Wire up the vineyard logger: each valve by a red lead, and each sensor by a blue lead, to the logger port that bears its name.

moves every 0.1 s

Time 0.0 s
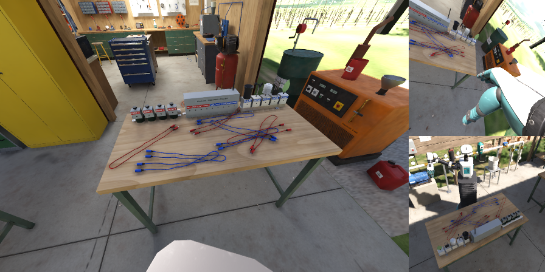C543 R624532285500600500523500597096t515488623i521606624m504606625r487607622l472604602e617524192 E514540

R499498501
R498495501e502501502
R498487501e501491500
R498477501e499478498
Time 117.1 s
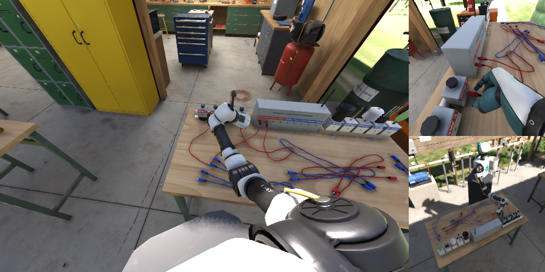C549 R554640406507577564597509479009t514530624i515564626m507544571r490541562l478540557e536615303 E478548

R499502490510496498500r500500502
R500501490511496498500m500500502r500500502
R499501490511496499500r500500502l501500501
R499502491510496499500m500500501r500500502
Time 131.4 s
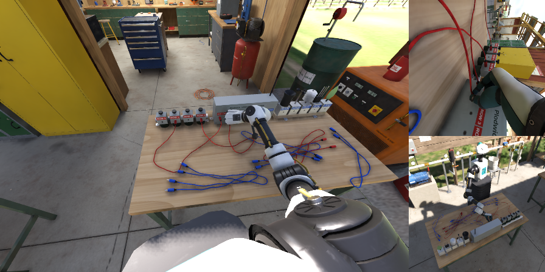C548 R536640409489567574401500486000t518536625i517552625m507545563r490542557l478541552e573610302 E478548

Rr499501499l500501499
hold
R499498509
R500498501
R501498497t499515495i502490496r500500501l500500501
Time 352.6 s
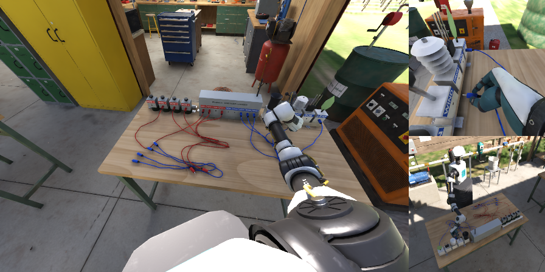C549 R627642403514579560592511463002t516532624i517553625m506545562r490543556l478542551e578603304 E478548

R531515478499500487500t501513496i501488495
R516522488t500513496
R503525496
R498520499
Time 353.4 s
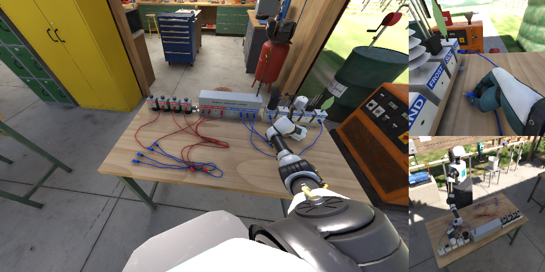C549 R635653398523577560593500463003t516531624i516553625m506545562r490543556l478542551e577606302 E478548

hold
hold
R499502499t498515496i502487495
R499501499t498517495i503484494
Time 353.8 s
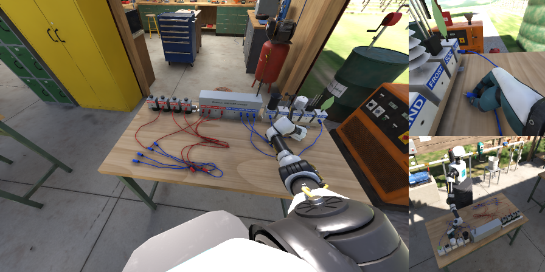C549 R635653398524576560593500463003t516531625i516553625m506545562r490543556l478542551e578606302 E478548

R499498499t498518494i503484493
R499494498i503483493
R499486498
R497478499500500501500
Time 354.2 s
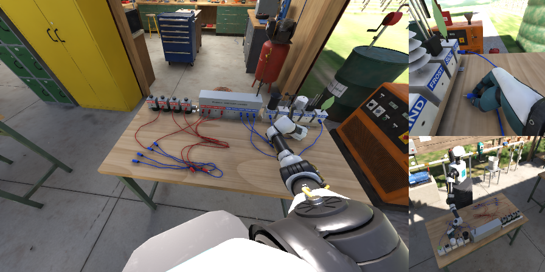C549 R635652397523577559593500463002t512532624i517553625m506545562r490543556l478542551e578606301 E478548

R489475504500500504500
R481479509501500507500
R474483514501500510500t504517495
R473485515501500511500
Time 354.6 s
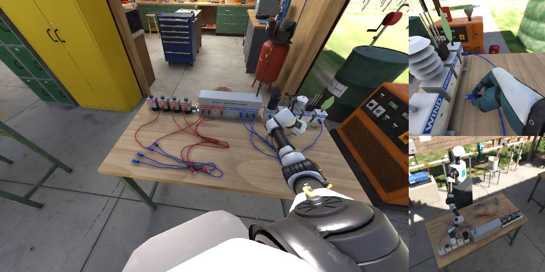C549 R629645401517578560593508463001t511532624i517552625m506545562r490543556l478542551e579604302 E478548

R473484515501500511500
R475485513501500510500
R483489508
R493494502500500503500
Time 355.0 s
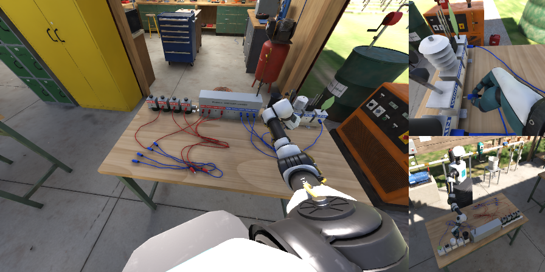C549 R620640406508579561591520463001t511532624i517552625m506545562r490543556l478542551e576602307 E478548

hold
R500498498t505517494
hold
R499495492
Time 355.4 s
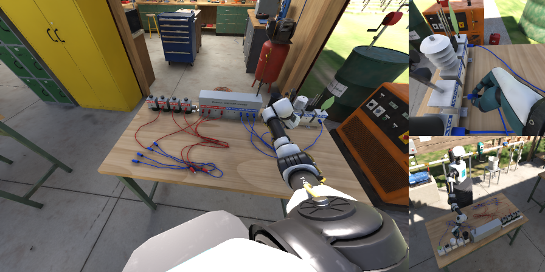C549 R620640406507579561591520463001t512532624i517552625m506545562r490543556l478542551e575602307 E478548

R497491481
R506489475
R523492480
R539495488
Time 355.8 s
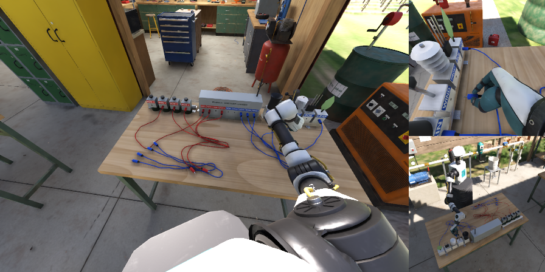C549 R622637399507579561591520463001t512532624i517552625m506545562r490543556l478542551e584603299 E478548

R545498492
R536498494
R519498496
R495497499
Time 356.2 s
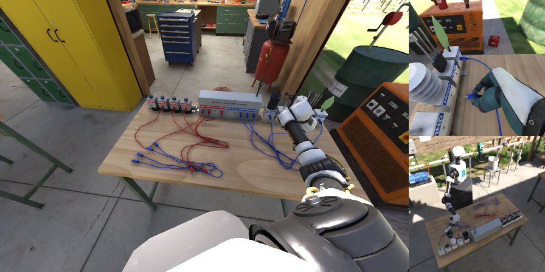C549 R636637398507579561591520463001t512532624i517552625m506545562r490543556l478542551e590598298 E478548

R473498502
R458498504
R454498506
R463500510t505517495i503485493
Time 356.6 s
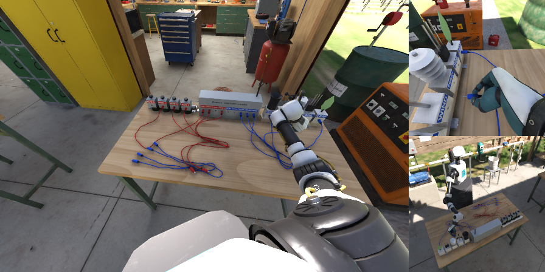C549 R624637399507579561591520463001t512532624i517552625m506545562r490543556l478542551e585602299 E478548

R482506517
R496507518
R500505511t503511496i498492496
hold
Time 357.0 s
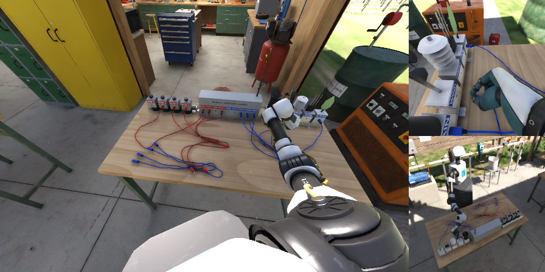C549 R619640405507579560591520463000t514539622i521546623m506545562r490543556l478542551e577603305 E478548

Rt501499502i495505503m500499512r500497510l501497509
Rt502500502
R500497498t502502502
Rt502505501l500500502
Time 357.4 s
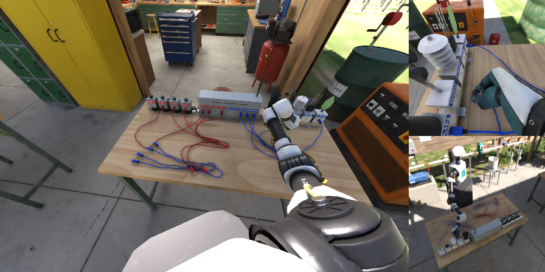C549 R619640405507579561591520463000t514538624i517550625m506543574r490540565l479539560e576603306 E478548

Rt501504500i500499500
R500498499t502505498i501497499m500500499r500500499l500501499
Ri501496499m500500498r500500498l500501498
Rt502505498i501495498m500500497r500500497l501500498
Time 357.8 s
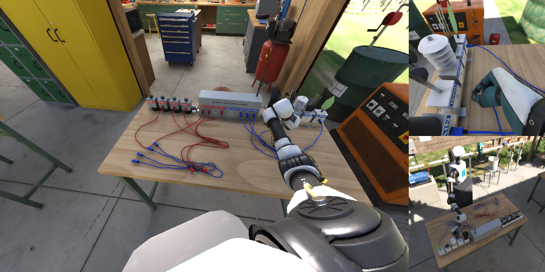C549 R620640405507579561591520463000t514540624i517551626m506544573r490540565l478539559e576603306 E478548

Rt501504499i500496499l501500498
Rt501499500i499502500m500499500r500501500l501500500
Rt501493500i498510500m500500502r500500502l500500501
Rt501490500i498514500m500500503l500500502
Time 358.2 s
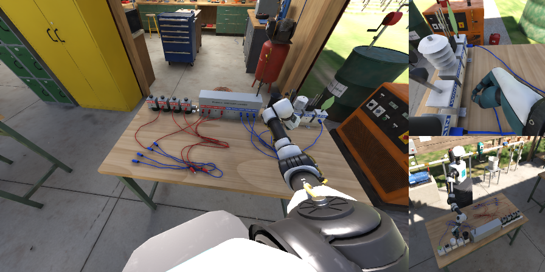C549 R620640405507579561591520463000t514538624i516553625m506543572r490541564l479539558e577602306 E478548

Ri499511500r500500502
hold
Rr500500501
hold
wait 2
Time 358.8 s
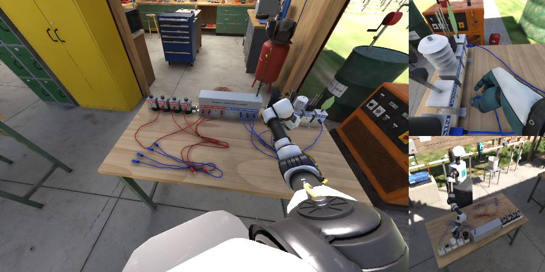C549 R620640405507579561591520463009t515530624i516564625m506544575r490540566l479539559e577602306 E478548

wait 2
Rt500499500i499502500
Rt500492502i499510502
Rt500478502i499525502
Rt500466500i500534499
Rt500467497i500531496
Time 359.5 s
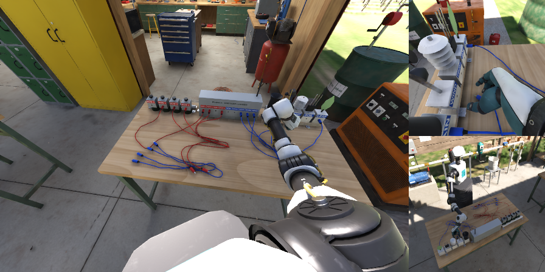C549 R620640405507579561591520463041t515510627i514587628m506544575r490540566l479539559e577602306 E478548

Rt500478496i501518496
hold
hold
Ri500501500
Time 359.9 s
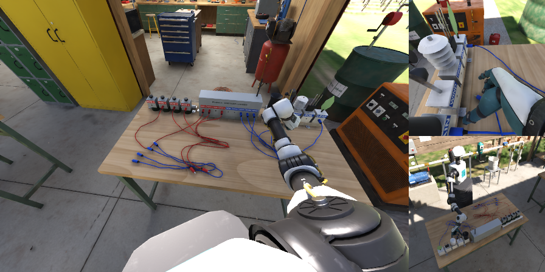C549 R620640405507579561591520463071t515488623i515605624m506544575r490540566l479539559e577603306 E478548

hold
R499497498499498500500t500514502i500485502
R498493496496494501500t500517500i499487502
R497490494492488502500t500515497i500488500
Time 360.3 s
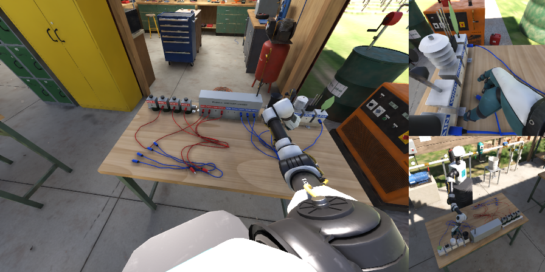C549 R619640405505580559592520465055t515499624i515594626m506544575r490540566l479539559e577602305 E478548

R497488493488481502500t500511491i500489489
R496490492485477502500t501512484i500489486
R496490493483474501500t501510486i501489484
R496492494482473500500t501511491i501490491
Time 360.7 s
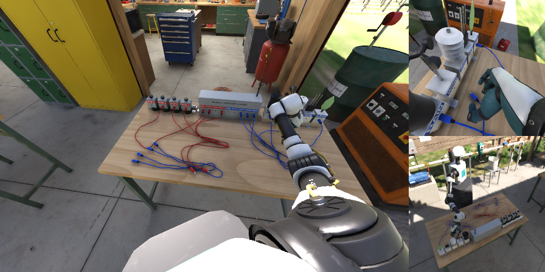C549 R618637402489590542598518489032t516515610i515580612m506544575r490540566l479539559e583599304 E478548

R496493496482472498500t501510497i502490496
R496495496482472497500t501512499i501490499
R495496496483473495500t500502499i500498499
R494498496483473493500t499495500i500499500
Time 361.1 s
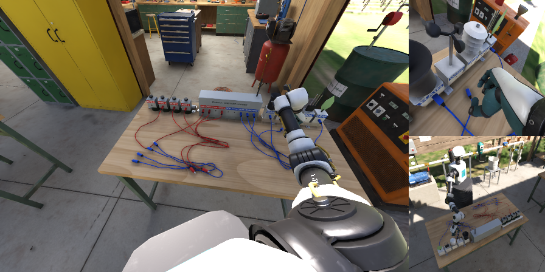C549 R616636400482597515597515521015t517526607i517569608m506544574r490540566l479539559e583596307 E478548

R494498496484472491500t501503500i501496500
R494499496484472490500t500502499i501492498m500500498r500500499l500500499
R494500496485471489500t500498500i500499500m500500499l500499500
R493500496485471487500t501503500i500499501m500500501r500500501
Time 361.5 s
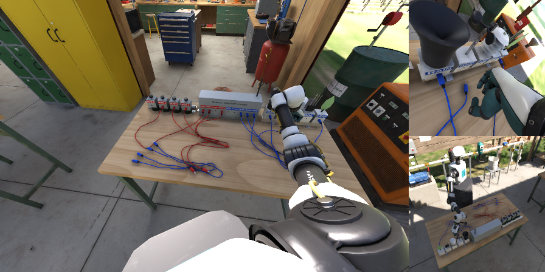C549 R615636398494599489585511552014t517525606i518564606m506544573r490540565l479539559e578595311 E478548

R493500495487471486500t501503500m500500501r500500501l500500501
R492501495488471484500i500499500
R493503494489470483500t500501499i501497499
R493504494491470482500t500507497i501492496m500500498r500500497l501501498
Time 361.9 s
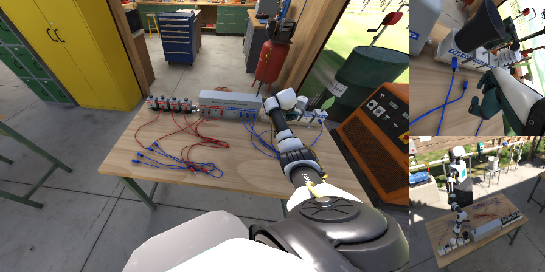C549 R613637396521595475561507579011t518528606i518564608m506543574r490540566l478539560e576599309 E478548

R493504493493469481500t499500500i500499500m500500501r499500500l501500500
R493505493494469480500t500500501i499503501m500500501r500500501
R495506492496469480500m500500501r500500501
R496508492498470481500
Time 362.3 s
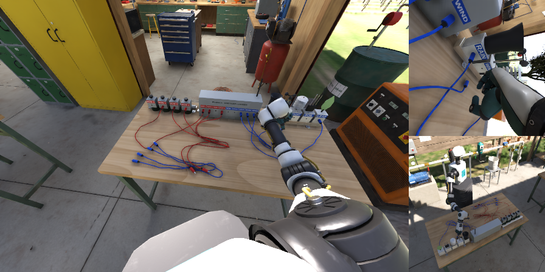C549 R612639394554583483525503597009t517529606i518564608m506543574r490540566l479539560e580607299 E478548

R499510492500471481500
R500512494501475484500
R503516495502482488500
R505515497502489493500
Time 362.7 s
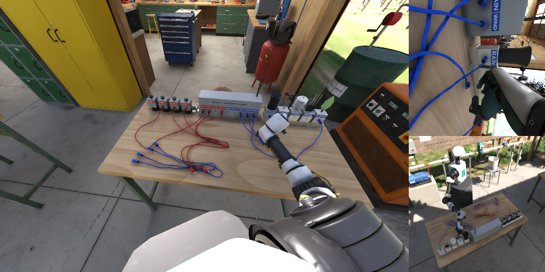C549 R613644393572569505492501600010t518529606i517565608m506543574r490540566l479539560e586610287 E478548

R504509498
R501502500
hold
hold
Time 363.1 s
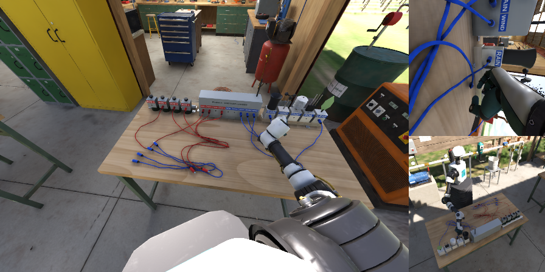C549 R614646393574567509488500599010t518529606i517565608m506543574r490540566l479539560e587611285 E478548

hold
hold
hold
R499499499
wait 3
R498493493
R498488487
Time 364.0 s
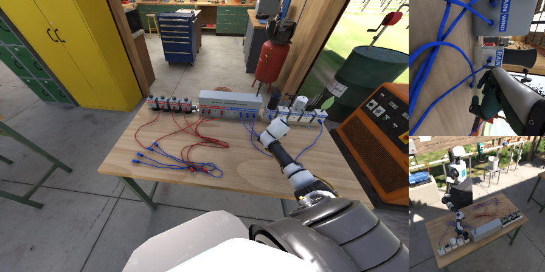C549 R614646392574567509489500599010t518529606i517565608m506543574r490540566l479539560e588610285 E478548

R497482481
R497481479
R497486485
hold
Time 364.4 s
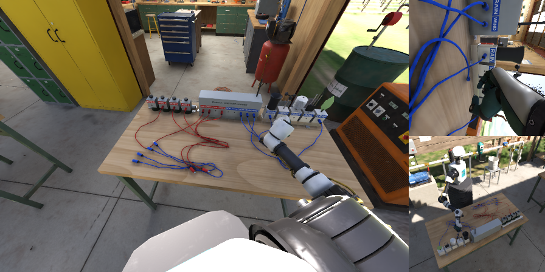C549 R613640386574567509488499599010t518529606i517565608m506543574r490540566l479539560e597605279 E478548

hold
hold
hold
hold
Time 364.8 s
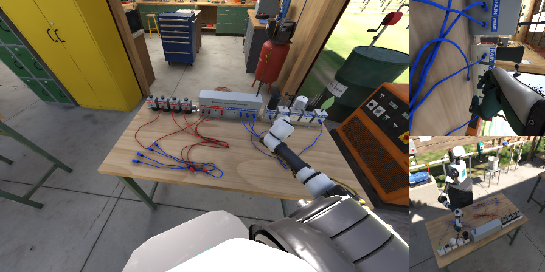C549 R613640386574567509489500599010t518529606i517565608m506543574r490540566l479539560e597605279 E478548

hold
B500495496
B499488489
B498478480
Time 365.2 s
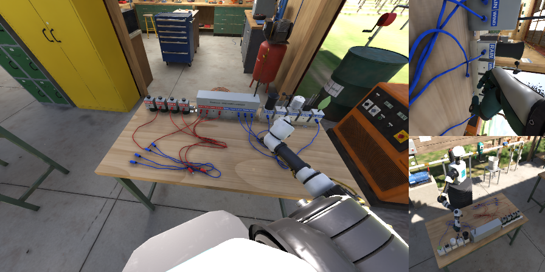C549 R614640386574567509489500599010t518529606i517565608m506543574r490540566l479539560e597605280 E478548

B497470473
B497463467
B497459463
B496457460
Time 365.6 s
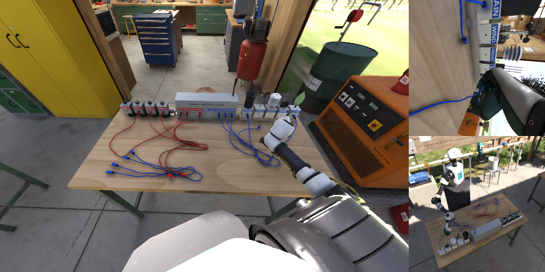C549 R614641386574567509489500599010t518529606i517565608m506543574r490540566l479539560e594605280 E478548

B496457460
B496458462
B497462466
B497468471
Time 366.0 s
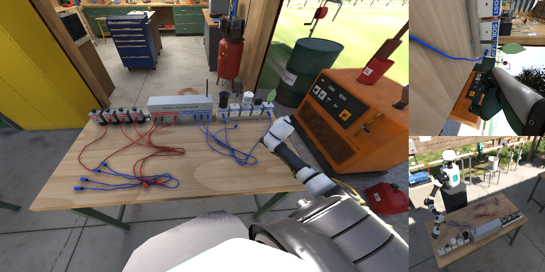C549 R613641385574567509488500599010t518529606i517565608m506543574r490540566l479539560e594605279 E478548

B498476477
B498484485
hold
hold
